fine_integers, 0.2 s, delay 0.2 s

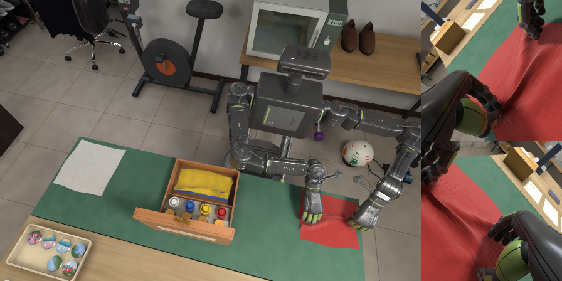R 432 196 782, 3 1 -100, 95 32 3, 53, tips 15 11 124, 21 79 125, 4 79 125, -13 79 122, -28 79 110. L 432 372 776, 2 -2 -100, -94 34 -3, 0, tips 18 -38 122, 22 -50 124, 7 -46 125, -13 -47 121, -28 -49 109. Base. Camera 862 -153 1864, -53 -12 -84, -24 97 1
43232,19592,78202,18266,25314,328,5278,1475,1106,12413,2089,7864,12528,407,7904,12528,-1274,7905,12196,-2842,7913,10964,43157,37199,77559,-17960,25684,-437,0,1786,-3798,12180,2154,-5031,12449,724,-4590,12480,-1255,-4677,12130,-2799,-4923,10914,0,0,0

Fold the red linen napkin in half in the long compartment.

43358,19692,79187,18012,25622,91,5047,1461,1356,12442,2078,7864,12546,408,7956,12510,-1259,7998,12207,-2723,8196,10930,43145,37230,78126,-17952,25679,-446,0,1836,-6103,11138,1941,-3553,11687,474,-3801,11980,-1251,-4640,12123,-2791,-4919,10914,0,8,1
